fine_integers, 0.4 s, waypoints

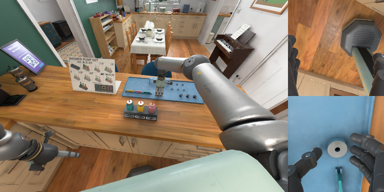R 685 -274 970, -7 4 -100, -94 33 8, 48, tips 0 -34 145, 23 32 146, 0 32 147, -23 32 147. L 299 362 1038, 0 0 -100, 0 -100 0, 126, tips 0 76 145, 23 -74 147, 0 -74 147, -23 -74 147. Base. Camera 132 -15 1589, 65 -14 -75, -22 -98 0
68517,-27406,96977,17956,-25313,-1080,4788,0,-3360,14451,2303,3199,14647,0,3198,14654,-2303,3175,14668,29869,36159,103825,-31397,2,-20,12610,0,7574,14486,2303,-7408,14653,0,-7408,14653,-2303,-7408,14653,0,0,0

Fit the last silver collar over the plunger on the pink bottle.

68526,-27376,95780,17848,-25380,-1055,3427,0,-2921,14450,2303,2707,14648,0,2713,14657,-2303,2662,14670,29881,36135,103844,-31393,2,-19,12610,0,7576,14485,2303,-7409,14653,0,-7409,14653,-2303,-7409,14653,17,9,2
